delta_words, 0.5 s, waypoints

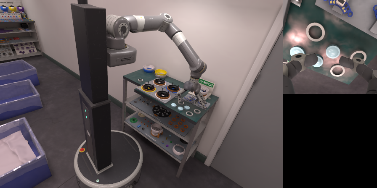R 393 624 937, 0 100 0, 96 0 -28, 44, tips 0 -38 163, 30 124 157, 0 29 160, -30 121 160. Base. Camera 674, 5 53 85, 100 -9 0

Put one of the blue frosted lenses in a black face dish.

R right 10 down 6 near 8 cw 4 close 3t500505495i500501500m500501500r500505496 B500500500
